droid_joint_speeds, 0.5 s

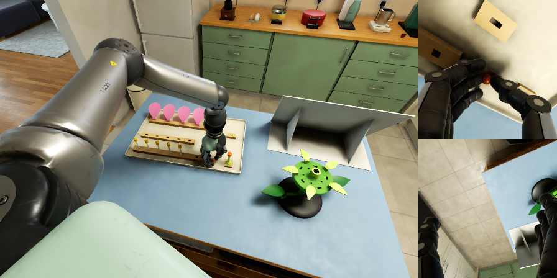R joints -11 146 20 103 -73 52 37, 464 -376 481, 0 0 -100, 0 100 0, 126, tips 0 -75 145, 23 74 147, 0 74 147, -23 74 147. L joints 92 39 -127 83 -56 6 -84, 559 312 29, -1 0 -100, 78 -62 -1, 9, tips 0 13 144, 23 -10 146, 0 -14 147, -23 -12 146. Torso joints 851. Base. Head 34 48. Camera 121 44 716, 56 37 -74, 55 -83 0

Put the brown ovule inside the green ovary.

[0.00, 0.00, 0.00, 0.00, 0.00, 0.00, 0.00, 0.00, 0.000, 0.000, 0.000, 0.000, 0.000, 0.000, 0.000, 0.000, 0.000, 0.000, 0.000, 0.000, 0.07, 0.03, 0.02, 0.06, -0.06, 0.01, 0.01, 1.00, 0.000, 0.000, 0.000, 0.000, 0.002, 0.000, 0.000, 0.002, 0.000, 0.000, 0.000, 0.000, 0.000, 0.000, 0.000, 0.000, 0.00, 0.00]
